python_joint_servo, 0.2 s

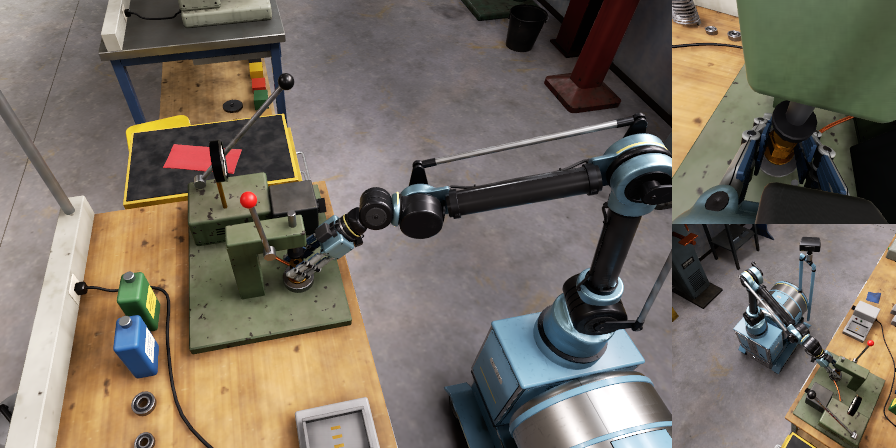R joints -75 12 109 18 42 -24, 420 791 96, -1 77 -64, 100 2 0, 39. Camera -275 831 1059, 64 -13 -76, -20 -98 0
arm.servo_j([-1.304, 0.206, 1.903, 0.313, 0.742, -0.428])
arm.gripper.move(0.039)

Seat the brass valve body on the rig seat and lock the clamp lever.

arm.servo_j([-1.304, 0.207, 1.905, 0.314, 0.741, -0.427])
arm.gripper.move(0.068)
